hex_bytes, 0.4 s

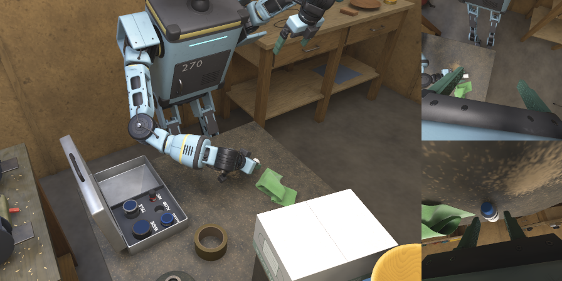R 153 897 926, 51 64 58, -75 0 66, 48. L 261 486 1053, -22 91 36, 85 1 52, 110. Base. Camera 930, 0 65 76, 100 0 0

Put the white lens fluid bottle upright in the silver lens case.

8698008578008008008FF800800800800800800000800800800
